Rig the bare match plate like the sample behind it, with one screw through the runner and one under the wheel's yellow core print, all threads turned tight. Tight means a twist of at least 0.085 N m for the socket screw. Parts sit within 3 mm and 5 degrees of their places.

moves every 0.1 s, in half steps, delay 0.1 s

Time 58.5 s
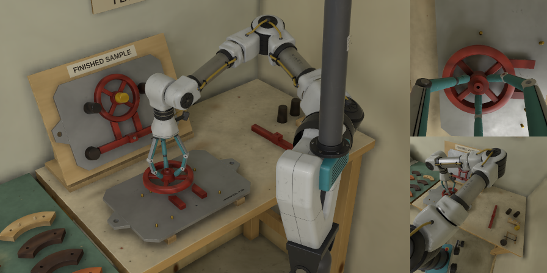C534 R468768598499600500522500402038t500474699i522512698m478512698e545675643

R504510495
R502510496
R500512497
R500512497
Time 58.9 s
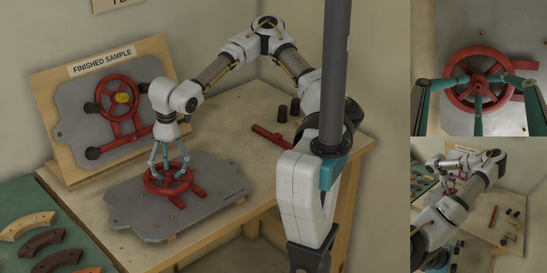C534 R468770598497600502523503403038t500474699i522512698m478512698e545676644

R500512497
R500512497
R500496497
Rt500519495i480489494
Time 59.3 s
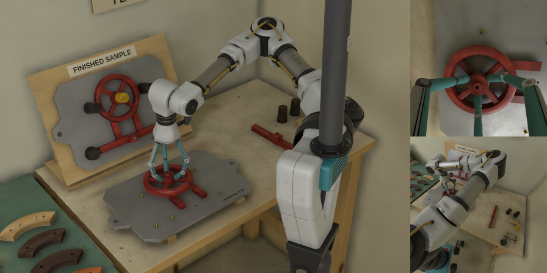C534 R468772598497600502523503403038t500473699i522511698m477512698e545677644

hold
hold
hold
hold
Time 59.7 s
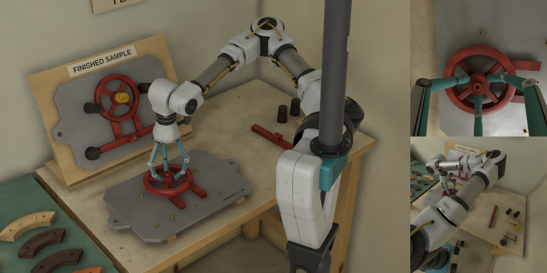C534 R468771598497600502523502403038t500474699i522511698m478512698e545676644

R502486496
R502476496
R502476496
Rt500517495i478487493m522487492
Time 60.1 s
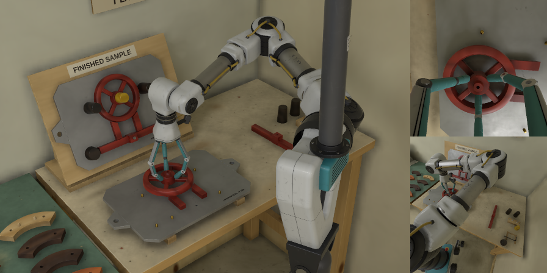C534 R468769598497600502523503403038t500474699i523512698m478513698e546675644

hold
hold
hold
R499498498
R500502500
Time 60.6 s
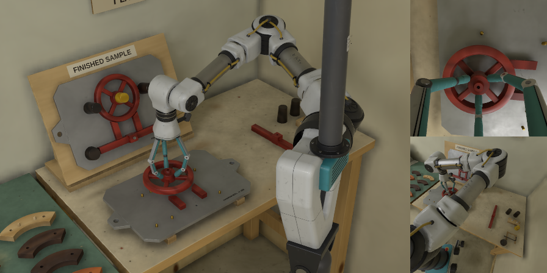C534 R468768598497600502523503403038t500474699i523512699m478513698e546675644

R500508500
R502510499
R502512499
R500512497
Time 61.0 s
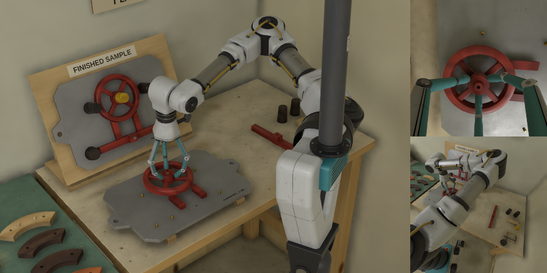C534 R468770598497600502523503403038t500474699i523512699m478513698e546676644

R500512497
R500512497
R502512496
R500496497
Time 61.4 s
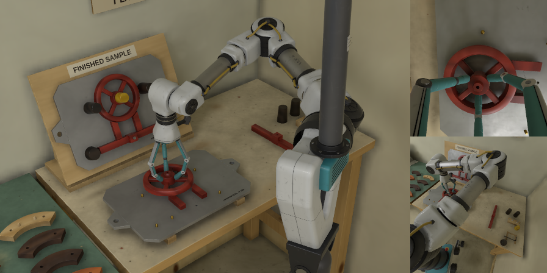C534 R468772598497600502523503403038t500473699i522511698m477512698e545677644

Ri479489493
hold
hold
hold
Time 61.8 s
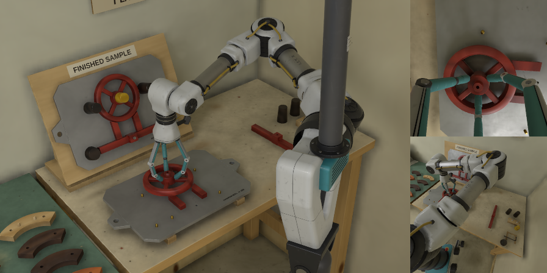C534 R468771598497600502523502403038t500474699i523512698m478512698e546677644

hold
R502486496503500500500
R502476496t500518495i478489493m521487493
R502476496
hold
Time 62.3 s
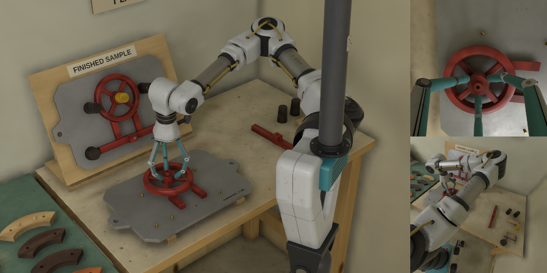C534 R468769598497600503523503403038t500474699i522513698m477512699e546676644

Ri480487493m523487492
hold
hold
R500500497500498500500
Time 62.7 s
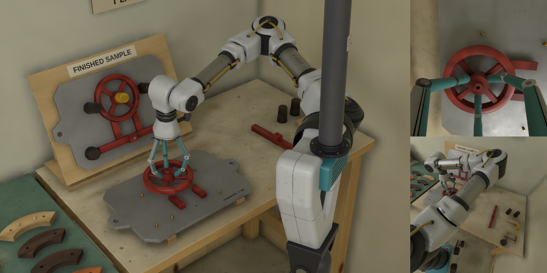C534 R468768598497600503523504403038t500474698i522512698m477512699e546676644

R500504497500494503500
R499508498498492504500
R502510499
R502510499500496503500
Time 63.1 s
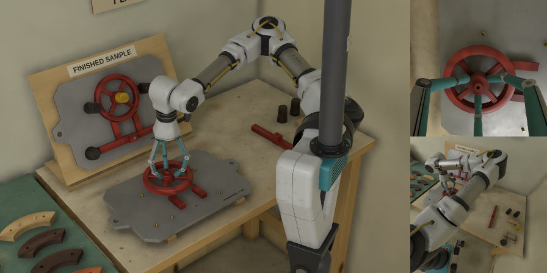C534 R468769598495600502526503403038t500474698i522512698m477512699e547677644

R500510497
R500512497
R500512497
R500514497m524488492
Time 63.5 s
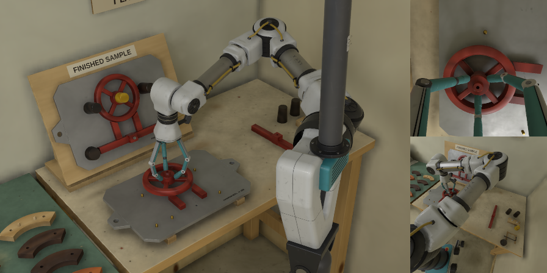C534 R468771598495600502527503404038t500474699i522512698m477512699e547678645

R500496497
hold
hold
hold
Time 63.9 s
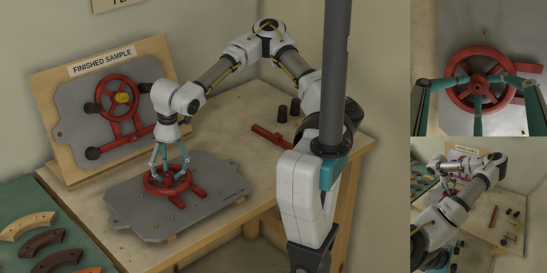C534 R467771598495600502527503404038t500474699i522512698m477512699e547678645

hold
hold
R502488496
R502478496
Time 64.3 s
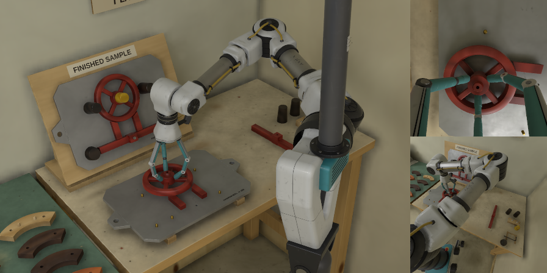C534 R468771598495600502527503404038t500474699i522512698m477512699e547678645

R502478496
R500484497
hold
hold
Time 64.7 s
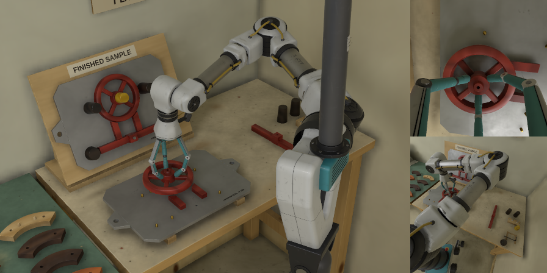C534 R468768598495600502527503404038t500474698i522512698m478512699e547677645

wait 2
R502498496500502500500
R501502494500504500500
R501506494500506500500
R501510494
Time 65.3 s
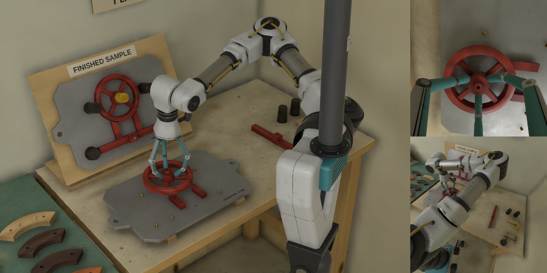C534 R468769598495600502526503403038t500474698i522512698m478512699e547677645

R501510494
R502510496
R502512496
R500512497
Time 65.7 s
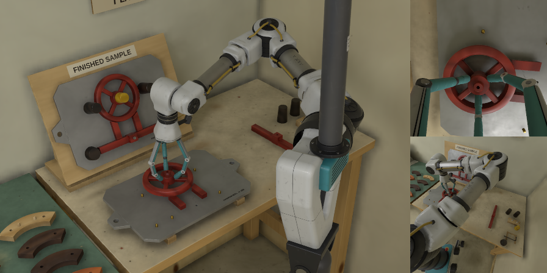C534 R468771598495600502524503403038t500474699i522512698m477512699e547678645

R500514497
R500496497
hold
Ri481488495m524489492
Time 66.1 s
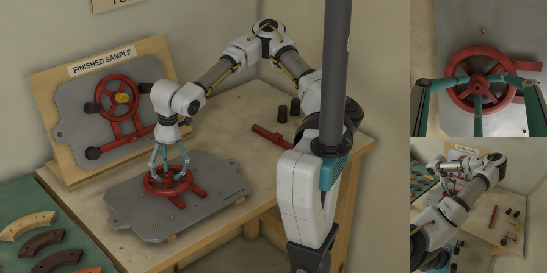C534 R468771598495600501524503403038t500474699i522512698m477512699e546679645

hold
hold
Ri479487494
R500494497
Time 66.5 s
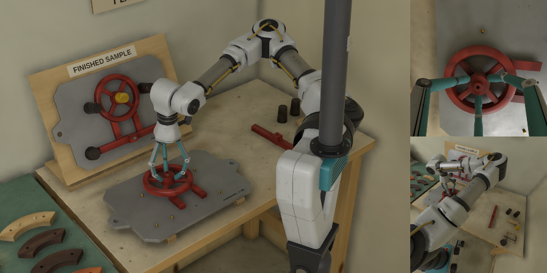C534 R468771598495600502524503403038t500474699i523512699m478512699e547678645

R502484496
R502478496
R500480497
Ri478487492m522486492
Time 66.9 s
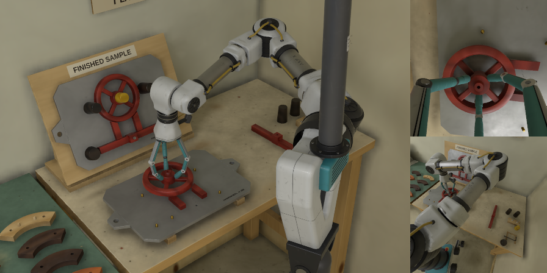C534 R468769597495600502524503403038t500475698i523512699m479514699e547677645

hold
R500496497
hold
hold
R502498499502500499500
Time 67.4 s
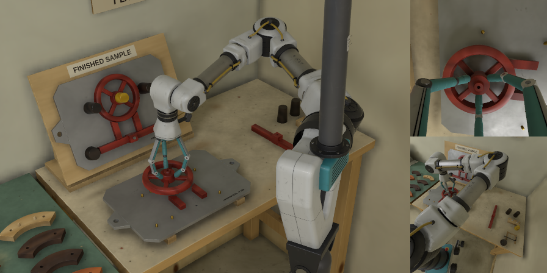C534 R468768598495600502524503403038t500475698i523512699m478513699e547677645

R502502499500502497500
R503504500502504496500i477488492
R503508500
R502510499500502497500
R502512499
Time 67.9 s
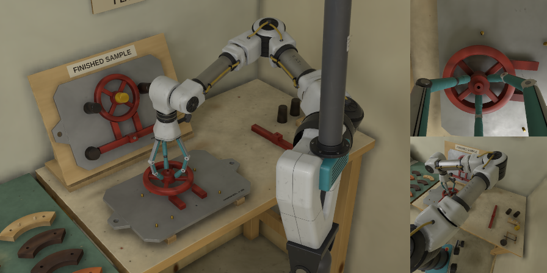C534 R468770598497600503523503403038t500475698i523513699m478513699e546678644

R500512497
R500512497
R500512497
R500514497
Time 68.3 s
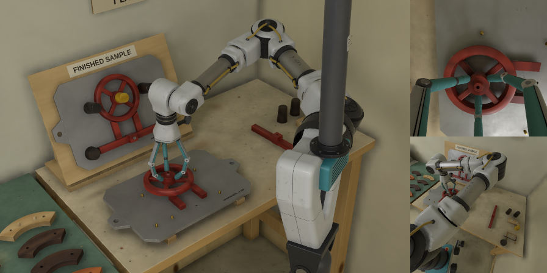C534 R468771598497600502523503403038t500474699i522512698m477512699e546679644

R500496497i479489493m523488492
hold
hold
hold
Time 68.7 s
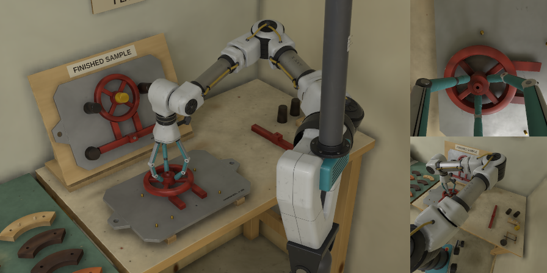C534 R468771598498600502523502403038t500474699i522512698m477512699e546679644

hold
hold
R500486497
R502476496
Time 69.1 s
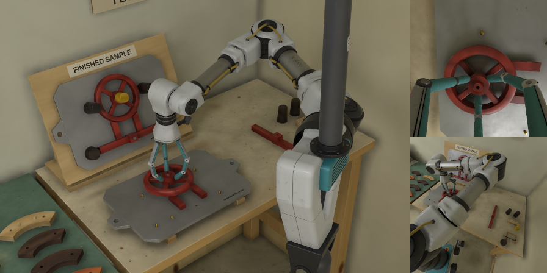C534 R468771598497600502523502403038t500474699i522512698m477512699e546679644

R502476496
hold
hold
hold
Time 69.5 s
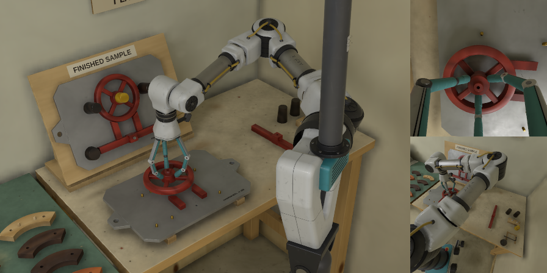C534 R468768598497600502523503403038t500475698i522513698m477512699e546678644

R500496497
hold
Ri479487493m524488492
R502498499501500502500
R501500502
R501502502501500504500
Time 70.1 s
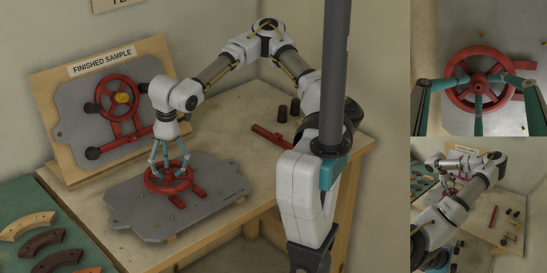C534 R468768598497600503523503403038t500475698i523512699m478513699e546678644

R501504502501500504500
R503506500
R502510499
R502512499
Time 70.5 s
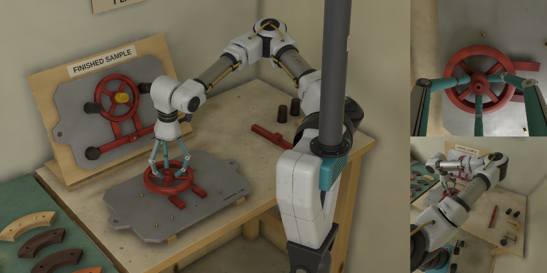C534 R468770599495600503522504403038t500475698i523512699m478513699e547679645

R500512497
R500510497
R500510497
R500512497
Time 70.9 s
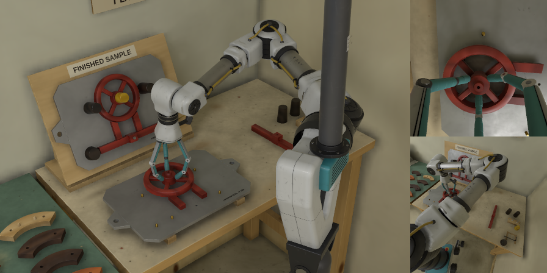C534 R468772599495600503522504403038t500475698i523512699m478513699e547680645

R500512497
R502510496i478488493m523486491
R500496497
hold
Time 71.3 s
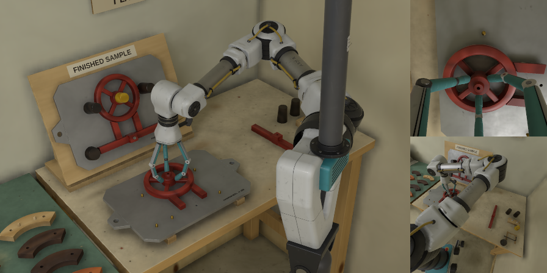C534 R468773599495600503522504403038t500475698i522513698m477513699e547680645

hold
hold
R502498496
hold
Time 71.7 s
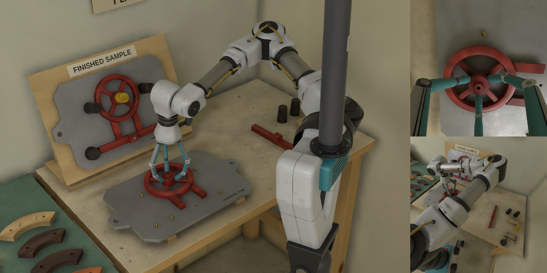C534 R468772599495600503523504403038t500475698i522513699m477513699e547680645

R502496496
R503490498
R500480497
R500472497
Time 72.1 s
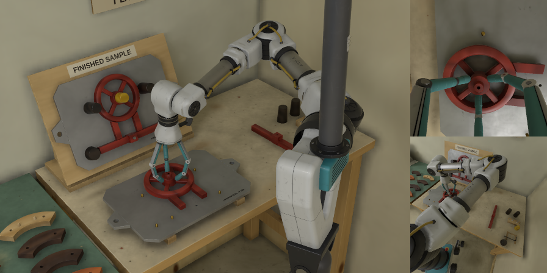C534 R468772599495600503522504403038t500475698i522513699m477513699e547680645

R500472497
hold
R500488497
hold
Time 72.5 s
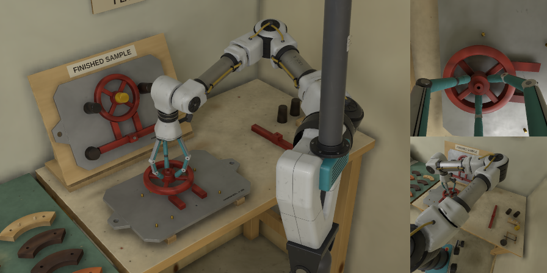C534 R468769599495600503522504403038t500475698i522513699m477513699e548679645

hold
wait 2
R502500499497500500500
R502504499496500501500
R502508499
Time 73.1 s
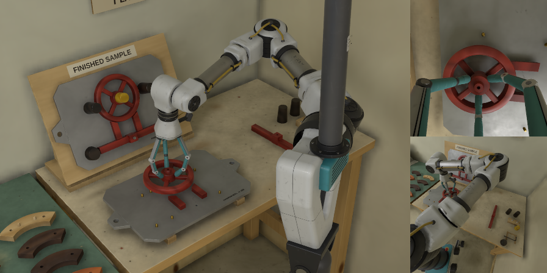C534 R468769599495600502522503403038t500475698i522513699m477513699e548679646

R502508499t499516496m524487491
R500506497
R500506497
hold
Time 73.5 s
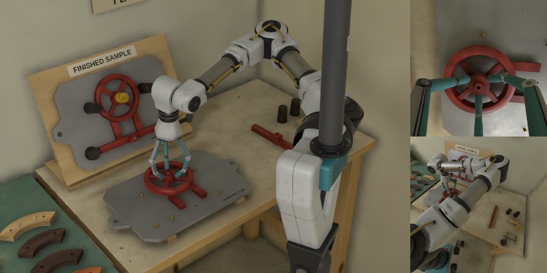C534 R468770599495600501522502403038t500475698i522513699m478513699e548680646

hold
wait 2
R502498496
R502500496
R502502496
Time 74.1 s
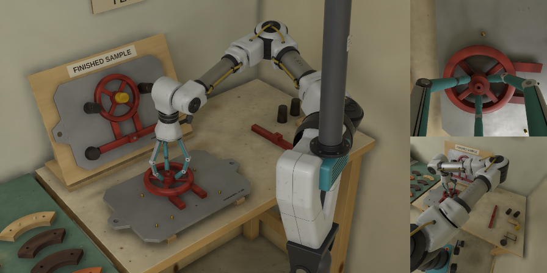C534 R468771599495600501522502403038t500475698i522513699m478513699e548680646

R500504497
R500504497
R500504497
R500504497
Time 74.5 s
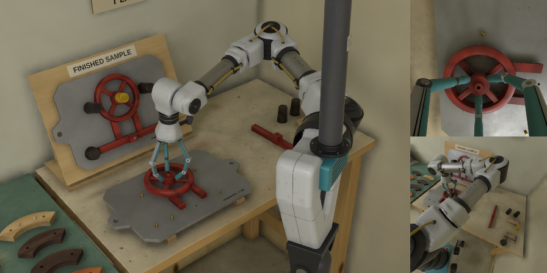C534 R468772599495600501522502403038t500475698i522513699m478513699e548681646

R500504497
R500506497
R500506497
hold
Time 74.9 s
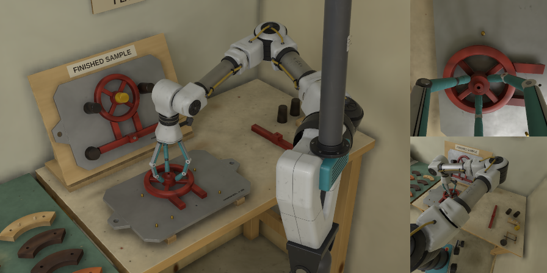C534 R468773599495600501522502403038t500475698i522513699m478513699e548682646

R500502497
hold
hold
Rt500511497i484491495m518491494
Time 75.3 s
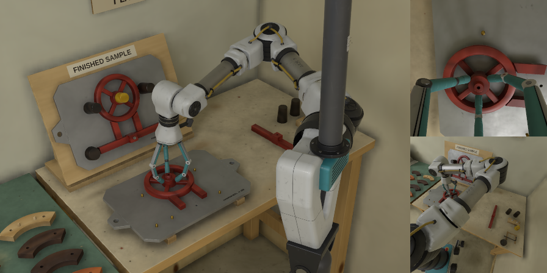C534 R468774599495600501522502403043t500473698i525514699m476514699e548682646

Rt500503499i495497499m505497499
Rt500499500i501500500m499500500
Rt500499500i501501500m499501500
Rt500499500i502501500m499501500
Rt500498500i502501500m499501500
Rt500494500i504503500m495503500
Rt500494501i504502500
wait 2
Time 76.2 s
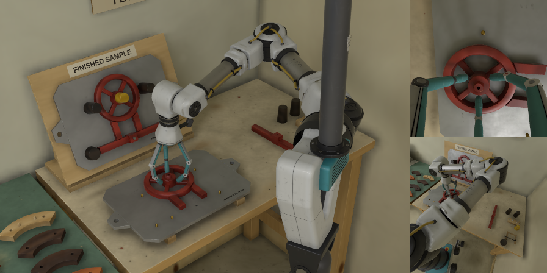C534 R468774599495600501522502403054t500466699i529516699m471517699e548682646

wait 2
R502492496
R502478496
R504462499500502500500t500503500i498499500m502499500
R515454507t500505500i497498500m504498500e526476506
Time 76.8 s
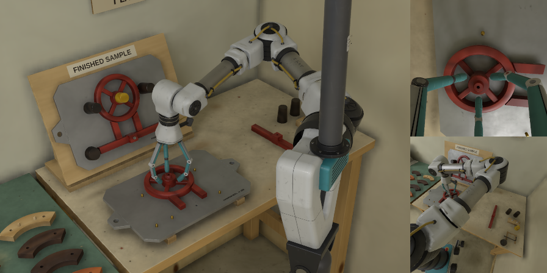C534 R469771599495600501522502402052t500468699i528516699m471517699e549681646

R531456519500506500500
R562468542499514498500t500501500i499500500m501499500
R593482564499524498500t500506499i492496499m508495499
R618494582499534498500t500501500i498499500m501499500
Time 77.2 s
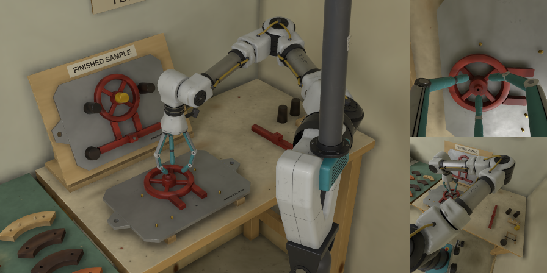C534 R479766606495600501514501401040t500474699i523513699m477513699e559679649

R633502592499542498500t500506499i493496499m507496499e665528534
R638506596499548498500t500498501i503501501m497502501e675534524
R640510596498552497500e679542512
R640508596498556497500i504502501e676550499
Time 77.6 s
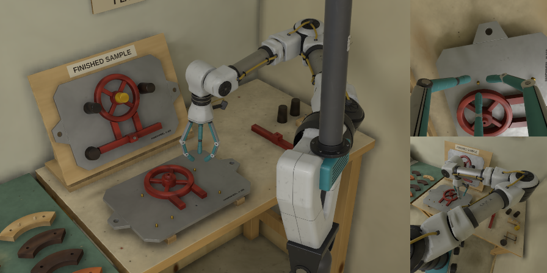C534 R498767620495600501491500400041t500473699i523513699m477514699e586684654

R640510596498558497500e676554484
R640510596498558497500t500499500
R640510596498558497500
R640510596499556496500
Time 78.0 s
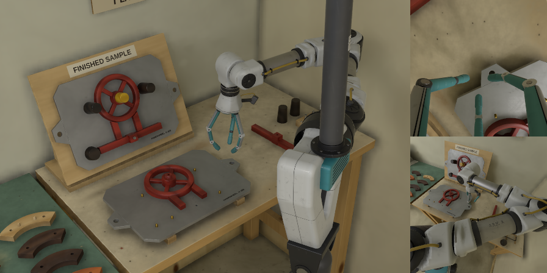C534 R520769636496600500460498408044t500472700i524514699m475514700e613693650

R640510596499556496500
R642510598499552496500
R639510594499548496500e617560430
R629508587499540496500e595552437
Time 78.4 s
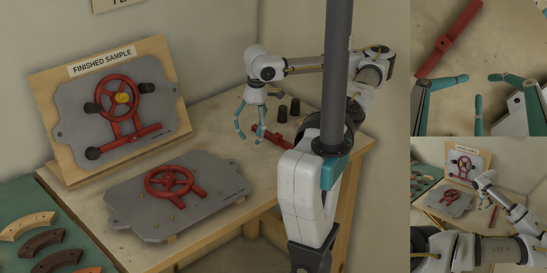C534 R545771654498600499433498426044t500471700i525514699m475514700e635702640

R612508577500532497500e575546444
R585506557500522497500
R558502537500514497500
hold
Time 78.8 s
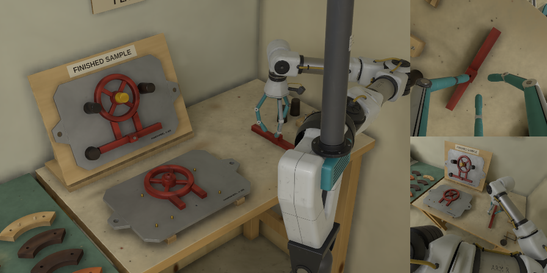C534 R558772663499600499425498434044t500471700i525514699m475514700e645708633

R513498505
hold
hold
hold
R499498498
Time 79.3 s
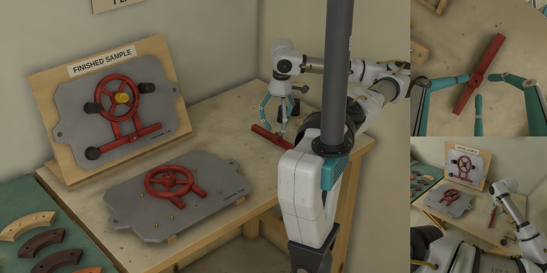C534 R560772664499600499424499435044t500471700i525514699m475514700e646709632

R496506501
R494516502502498499500
R494534502
R496548501
R499552498
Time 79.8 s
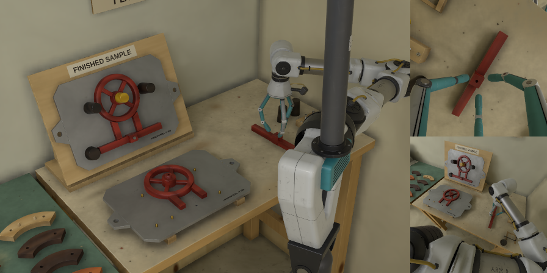C534 R559777665500600500424500435044t500471700i525514699m475514700e645708633

R499548498
R500534497
R500522497
R500510497501500502500
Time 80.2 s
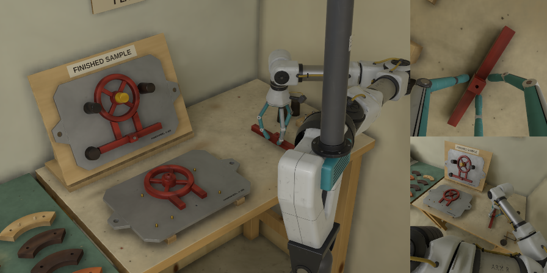C534 R559783665500600500424500435044t500471700i525514699m475514700e645707633

hold
hold
Rt500503500i498499500m503498500
Rt500506500i496498500m505497500
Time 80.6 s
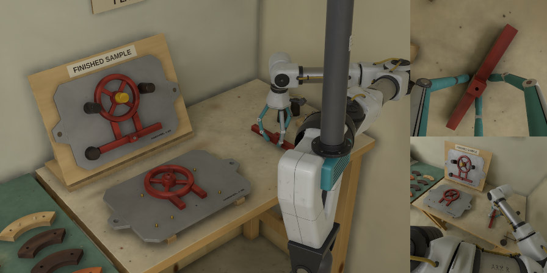C534 R559784665500600500424500435043t500472700i524514699m476514700e645707633

Ri496498500
Rt500505500i496498500m504497500
R500498497t500502500i499499500m502499500
Rt500506498i494496498m507496498
